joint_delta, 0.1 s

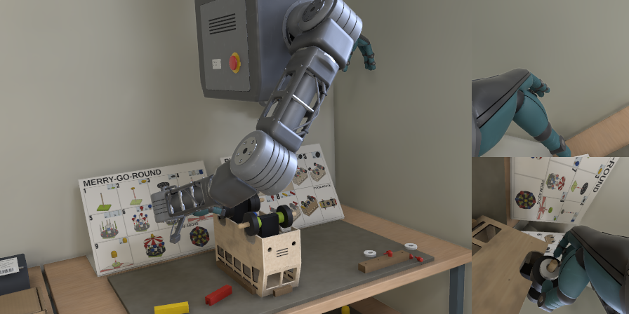R joints -38 13 -88 79 -126 -65 26, -72 114 192, 96 -3 -27, 3 100 0, 29, tips 16 17 107, 16 78 107, 6 44 74, -10 40 66. L joints 49 34 -27 125 40 -115 44, 496 190 552, 0 0 -100, -100 0 0, 96, tips 15 12 123, 21 -106 124, 4 -106 125, -13 -107 122. Torso joints 581. Base. Camera -603 -1075 589, 43 88 -19, 89 -45 -6

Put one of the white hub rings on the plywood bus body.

R477516491531501495482501t500500499i500500501m500500500r500500499 L501499499499499500500500 B500500500
